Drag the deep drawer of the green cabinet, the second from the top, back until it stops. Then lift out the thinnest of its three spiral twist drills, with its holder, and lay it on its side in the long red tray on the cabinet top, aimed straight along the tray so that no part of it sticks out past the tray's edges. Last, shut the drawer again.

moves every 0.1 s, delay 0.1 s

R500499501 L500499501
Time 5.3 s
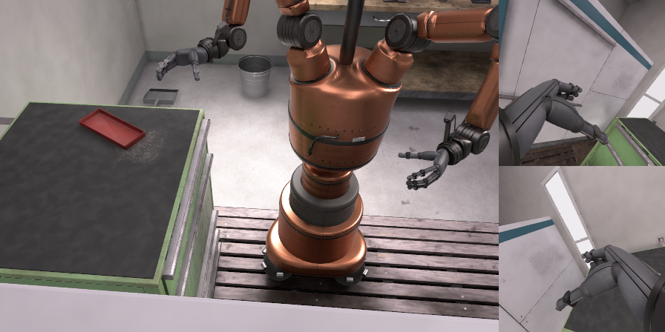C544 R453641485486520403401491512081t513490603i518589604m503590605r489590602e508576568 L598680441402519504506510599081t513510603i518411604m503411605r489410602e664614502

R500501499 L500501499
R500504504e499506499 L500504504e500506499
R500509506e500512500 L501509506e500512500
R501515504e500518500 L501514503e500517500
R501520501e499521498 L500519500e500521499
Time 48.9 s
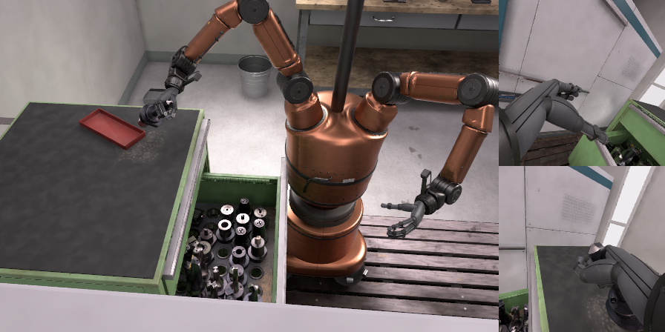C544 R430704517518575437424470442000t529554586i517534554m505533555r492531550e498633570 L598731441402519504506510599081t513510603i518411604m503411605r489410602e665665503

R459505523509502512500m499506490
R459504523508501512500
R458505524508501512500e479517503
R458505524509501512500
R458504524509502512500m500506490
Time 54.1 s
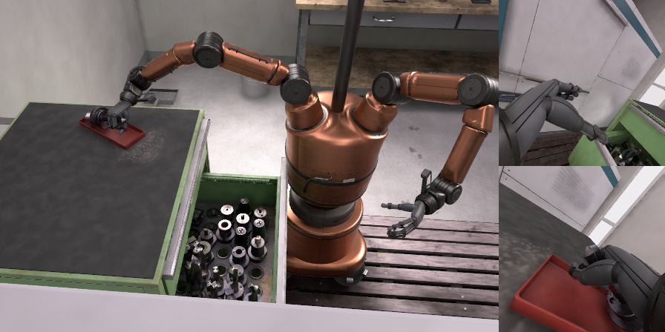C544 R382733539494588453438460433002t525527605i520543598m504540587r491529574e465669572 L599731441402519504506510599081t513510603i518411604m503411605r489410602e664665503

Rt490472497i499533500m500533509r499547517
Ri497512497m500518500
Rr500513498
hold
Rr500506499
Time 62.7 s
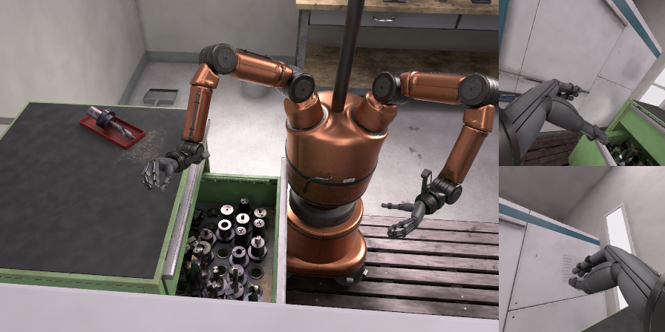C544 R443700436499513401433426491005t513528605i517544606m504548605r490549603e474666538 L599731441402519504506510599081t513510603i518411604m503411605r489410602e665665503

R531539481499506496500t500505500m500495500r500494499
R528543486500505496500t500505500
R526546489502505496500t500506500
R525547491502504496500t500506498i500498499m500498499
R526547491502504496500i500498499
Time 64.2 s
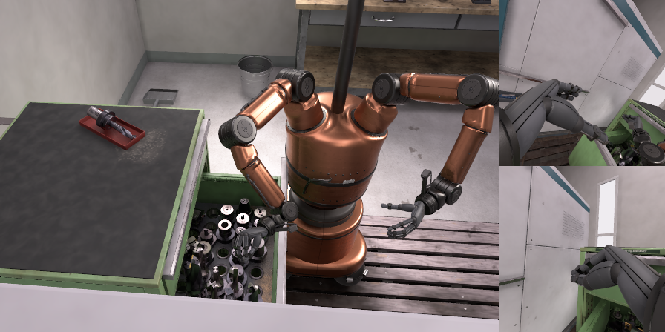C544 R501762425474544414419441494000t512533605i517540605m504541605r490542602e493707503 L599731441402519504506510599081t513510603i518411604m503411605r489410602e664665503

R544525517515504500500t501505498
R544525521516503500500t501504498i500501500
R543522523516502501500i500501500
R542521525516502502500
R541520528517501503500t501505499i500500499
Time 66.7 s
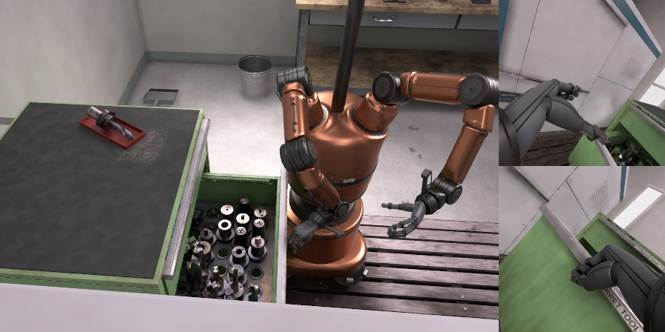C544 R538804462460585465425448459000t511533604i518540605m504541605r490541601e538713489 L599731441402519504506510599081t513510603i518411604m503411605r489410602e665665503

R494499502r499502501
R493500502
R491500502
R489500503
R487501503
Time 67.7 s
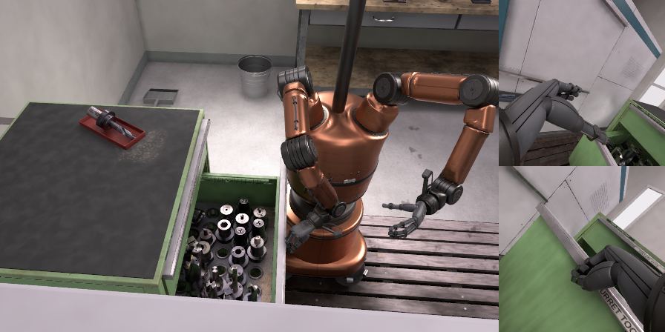C544 R535803461459584465426447459000t511533604i518540605m504540605r492530596e536711489 L599732441402518504506510599081t513510603i518411604m503411605r489410602e665665503

R475503506 L498498502
R473503506t501505499
R473503506
R472503506
R472503506
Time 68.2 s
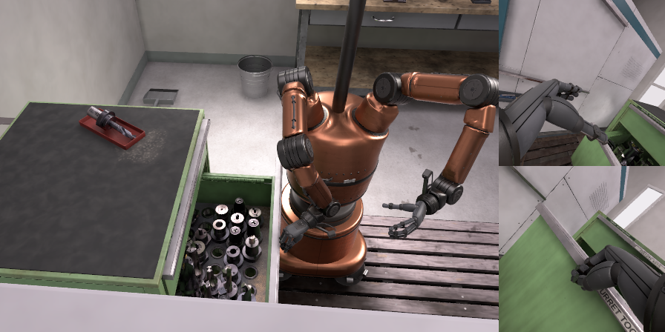C544 R529803462459584466426447459000t512533604i518540605m504539605r492529596e532710489 L599732441402518504506510599081t513510603i518411604m503411605r489410602e665665503

R472502506
R472502506
R473502506 L497498501
R473502506
R472502506
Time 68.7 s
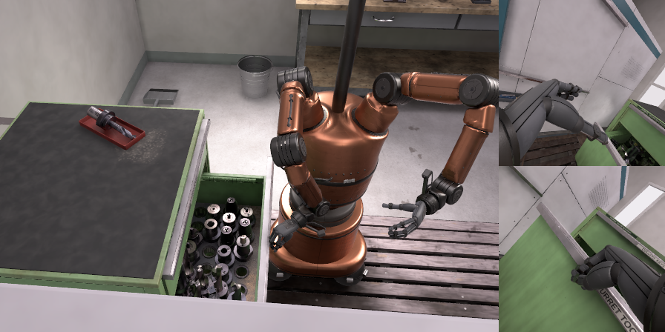C544 R520803463459585466426447458000t512533604i518541605m504541605r492531597e527708490 L599731441402519504506510599081t513510603i518411604m503411605r489410602e664665503

R471502506
R470502506e481499504
R469502506e478499505
R467502506
R466502506
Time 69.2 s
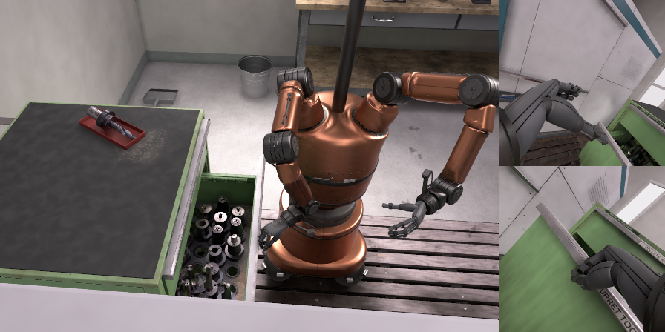C544 R511803463459585466426447458000t512533604i518541605m504540605r492530596e521707491 L599731441402519504506510599081t513510603i518411604m503411605r489410602e664665503

R465502506
R463502507 L498499502
R462502507
R461503507
R460503507 L497498501
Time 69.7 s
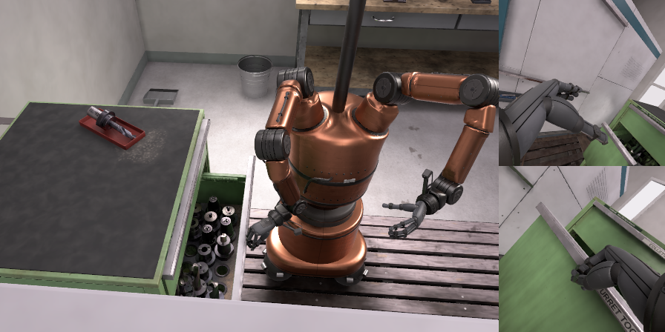C544 R499803464459584466426447458000t512533604i518541605m504539605r492529596e514705493 L599732441402518504506510599081t513510603i518411604m503411605r489410602e665665503

R460502507
R460502507
R461502507
R463502507
R465502506
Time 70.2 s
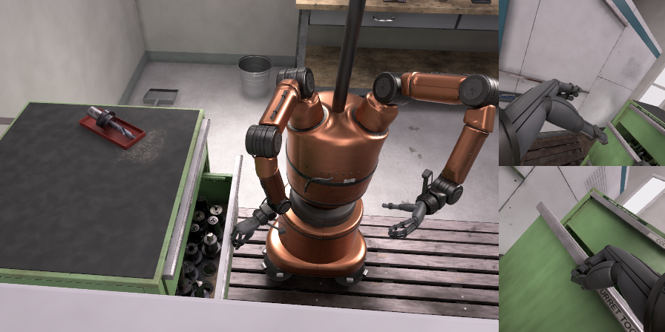C544 R485803465459584466426447459000t512533604i518541605m504540605r492530596e508704495 L599731441402519504506510599081t513510603i518411604m503411605r489410602e664665503

R468502506
R470502506
R472502506
R474501505
R476501505
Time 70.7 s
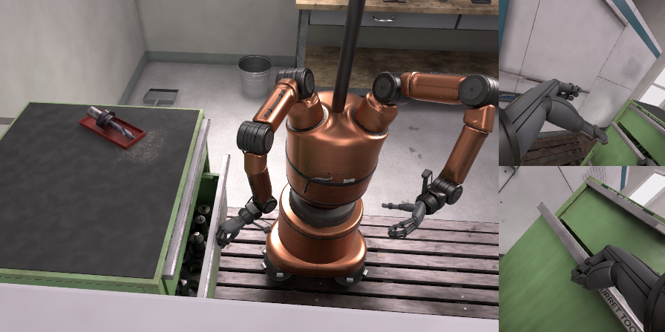C544 R473804467459585466426447459000t512533604i518541605m504541605r491534599e502703498 L599731441402519504506510599081t513510603i518411604m503411605r489410602e664665503

R477501504
R478501504
R479501504 L498499501
R480501504
R481501504
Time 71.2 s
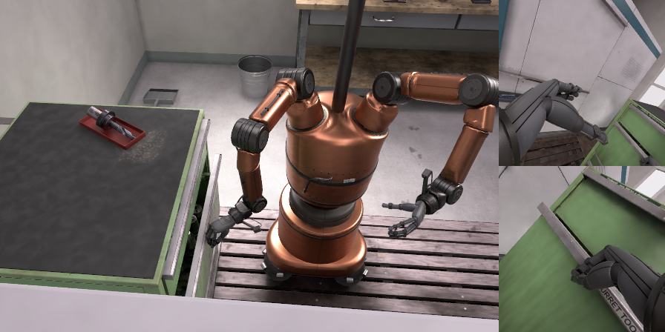C544 R465804467459585466426447458000t512533604i518541605m504541605r491535599e499703500 L599732441402519504506510599081t513510603i518411604m503411605r489410602e664665503

R481501504
R481501504
R482501504
R483501504
R484501504
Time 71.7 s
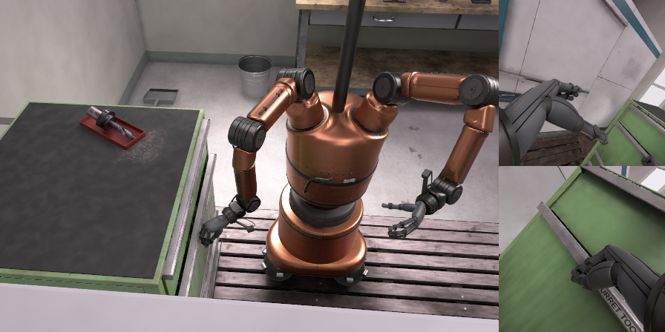C544 R460804468459585466426447458000t512533604i518541605m504541605r491534598e496703501 L599732441402519504506510599081t513510603i518411604m503411605r489410602e664665503

R485501504 L499498501
R487501503
R490501503
hold
R491501503
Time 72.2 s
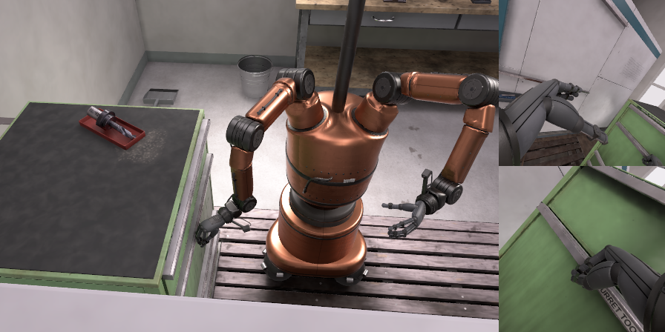C544 R457804468459585466426447459000t512533604i518541605m504541605r491534598e495703501 L599731441402519504506510599081t513510603i518411604m503411605r489410602e665665503

hold
Rt500504499
R493501503t500503499i500501500r499507503
R501498502t500492502i501513503m499510503r497518507
R512494501t500470502i502532503m499533504r496538508
R526488499t500458499i503542501m500543501r498548504
R536485498t501464496i500539496r498542498
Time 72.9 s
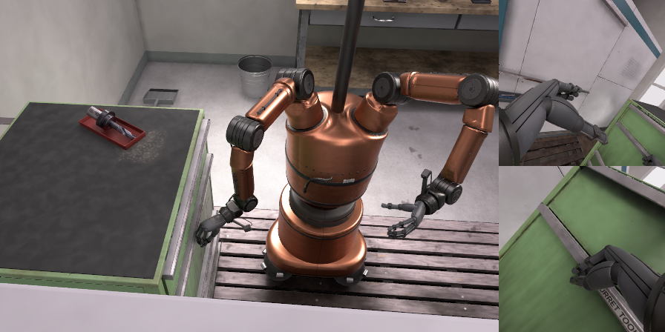C544 R460802468459585466425448459029t511517607i519558609m503560609r488556606e498700500 L598731441402519505507510599081t513510603i518411604m503411605r489410602e664665503

R540484497t501479496r502525496 L501499501
R540485497m500510497e514488493
R533487498i499506498
R525490499
R514494499t500501500
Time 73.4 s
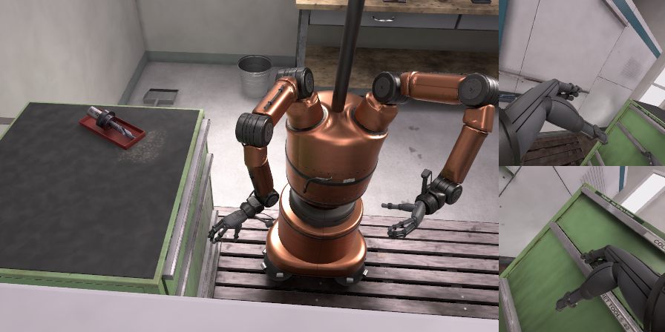C544 R480795466460585465425448459081t512489603i518587605m503589605r490590602e505694497 L599731441402519504506510599081t513510603i518411604m503411605r489410602e664665503

R505497500
hold
hold
hold
hold
hold
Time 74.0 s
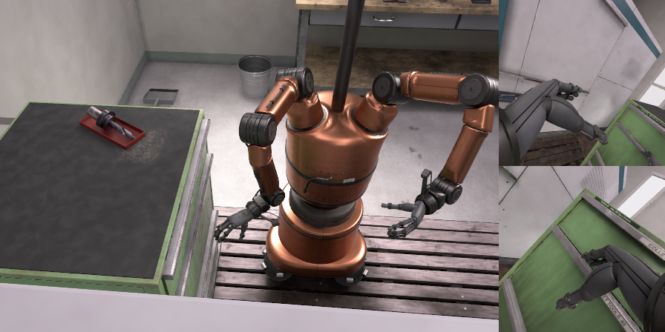C544 R482794466460585465425448459081t512490603i518588605m503590605r490590602e506694496 L599731441402519504506510599081t513510603i518411604m503411605r489410602e664665503

L500499502
hold
hold
hold
hold
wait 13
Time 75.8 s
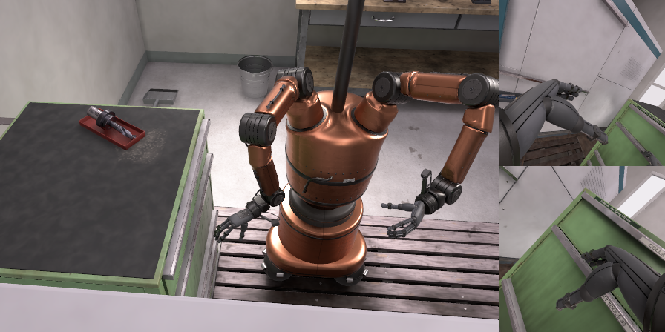C544 R482794466460585465425448459081t512490603i518588605m503590605r490590602e506694496 L599731441402519504506510599081t513510603i518411604m503411605r489410602e665665503

hold
hold
hold
hold
hold
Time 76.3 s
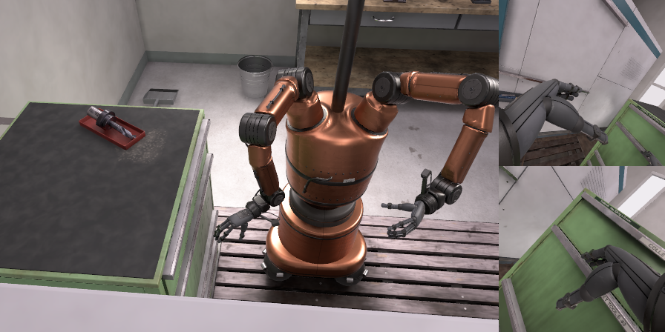C544 R482794466460585465425448459081t512490603i518588605m503590605r490590602e506694496 L599731441402519504506510599081t513510603i518411604m503411605r489410602e665665503

hold
hold
hold
hold
hold
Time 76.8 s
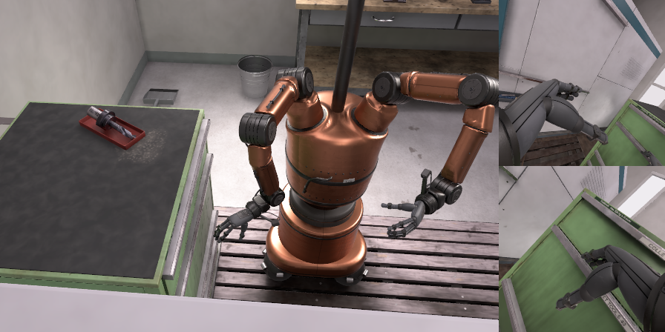C544 R482794466460585465425448459081t512490603i518588605m503590605r490590602e506694496 L599731441402519504506510599081t513510603i518411604m503411605r489410602e665665503

hold
hold
hold
hold
hold
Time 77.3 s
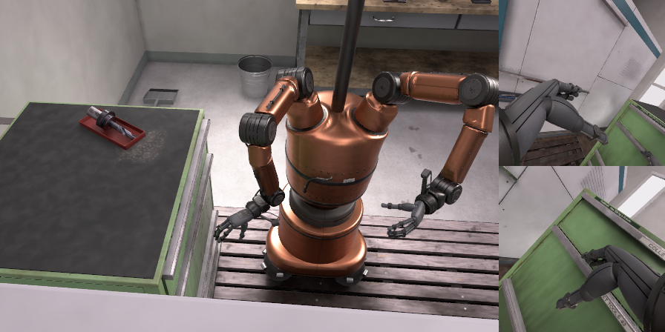C544 R482794466460585465425448459081t512490603i518588605m503590605r490590602e506694496 L599731441402519504506510599081t513510603i518411604m503411605r489410602e665665503

done
